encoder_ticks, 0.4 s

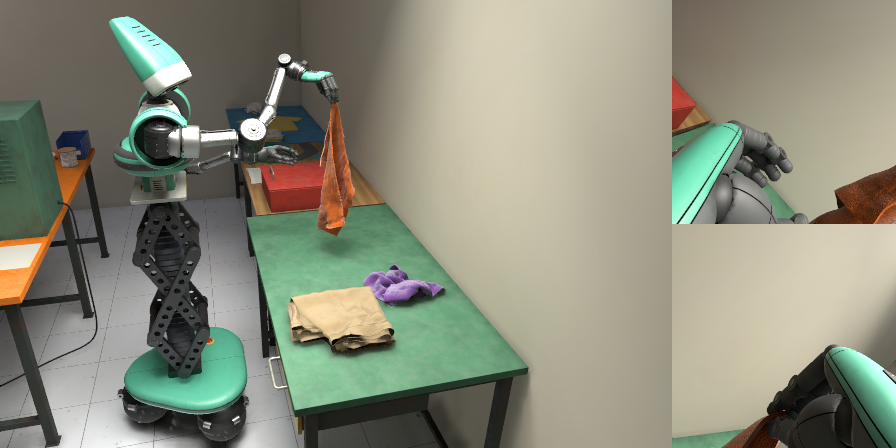R joints 84 0 -45 71 -13 -110 55, 619 -97 1426, 42 -33 -84, 65 -54 54, 0, tips 15 38 125, 22 52 126, 4 48 126, -12 47 121, -27 49 110. L joints -1 21 -31 128 -32 -44 130, 481 51 1169, 70 -70 -14, -71 -70 -1, 40, tips 15 -19 124, 21 -74 125, 4 -75 125, -13 -75 122, -28 -77 109. Torso joints 423. Base. Camera 134 -1943 1841, 23 87 -43, 97 -25 1
3008,2051,1531,2860,1898,801,2676,0,15,38,125,22,52,126,4,48,126,-12,47,121,-27,49,110,2032,2286,1700,3508,1686,1545,3523,40,15,-19,124,21,-74,125,4,-75,125,-13,-75,122,-28,-77,109,423,0,0,2048

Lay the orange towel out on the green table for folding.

3047,1935,1534,2702,1828,741,2737,0,20,75,105,19,27,114,5,36,119,-12,47,121,-27,49,110,2004,2214,1659,3490,1520,1503,3595,40,15,-20,124,21,-74,126,4,-75,125,-13,-75,122,-28,-77,109,423,0,0,2048
